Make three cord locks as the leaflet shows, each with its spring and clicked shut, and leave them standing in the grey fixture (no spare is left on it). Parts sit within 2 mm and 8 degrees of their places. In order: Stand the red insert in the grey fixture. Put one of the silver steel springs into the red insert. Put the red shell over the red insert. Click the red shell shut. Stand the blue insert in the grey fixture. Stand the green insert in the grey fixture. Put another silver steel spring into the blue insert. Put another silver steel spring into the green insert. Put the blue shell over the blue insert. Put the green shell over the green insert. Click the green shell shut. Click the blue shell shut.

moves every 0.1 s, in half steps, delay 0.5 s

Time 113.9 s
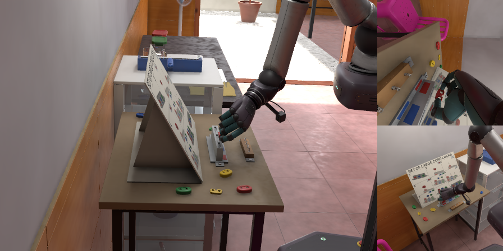C522 R528634561422563500501500400014t519526607i517566608m506545562r490543556l478542551e582513587

hold
hold
hold
hold
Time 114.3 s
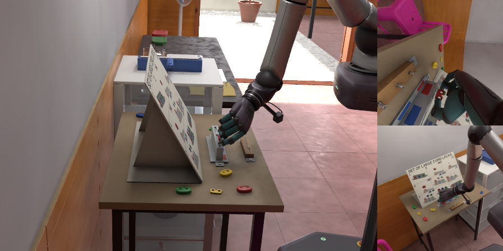C522 R528636561422563498504502400014t518526607i518566608m506544564r490543557l478541552e581514587

hold
R501502499
R501506499500498500500
R501506499
R500506500501498501500
R499504501501500504500
R499502501500500508500
R501502501500500511500
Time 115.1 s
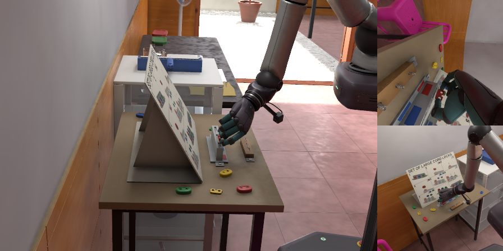C522 R528636560422563498504502400014t518526607i518566608m506544564r490542557l478541552e581514587

R501502501499500516500
R504504501499500521500
R506504503499500527500
R507506501500500528500
